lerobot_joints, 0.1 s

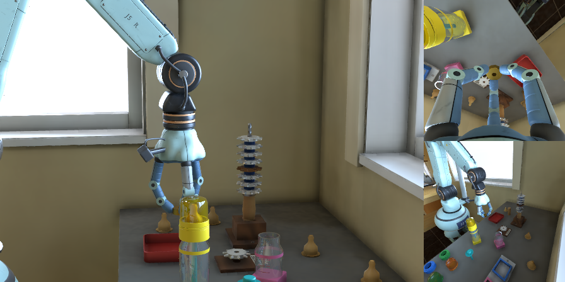R joints 2 1 126 1 43 -98, 337 -12 923, 0 0 -100, -9 100 0, 23, tips 0 -20 146, 16 10 146, -18 9 147. Torso joints 200. Camera 77 -1182 1261, 26 95 -18, 96 -27 0
{"j1.pos": 2.0, "j2.pos": 1.2, "j3.pos": 125.7, "j4.pos": 0.8, "j5.pos": 42.7, "j6.pos": -97.7, "grip.pos": 16, "thumb_x.pos": 0.0, "thumb_y.pos": -19.7, "thumb_z.pos": 146.0, "index_x.pos": 16.3, "index_y.pos": 10.0, "index_z.pos": 146.3, "middle_x.pos": -17.7, "middle_y.pos": 9.2, "middle_z.pos": 146.7, "t1.pos": 199.9}

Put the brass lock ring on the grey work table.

{"j1.pos": 1.7, "j2.pos": 7.7, "j3.pos": 128.3, "j4.pos": 0.0, "j5.pos": 33.8, "j6.pos": -84.3, "grip.pos": 6, "thumb_x.pos": 0.0, "thumb_y.pos": -9.7, "thumb_z.pos": 141.2, "index_x.pos": 3.0, "index_y.pos": 3.4, "index_z.pos": 139.5, "middle_x.pos": -3.1, "middle_y.pos": 0.8, "middle_z.pos": 139.5, "t1.pos": 199.9}
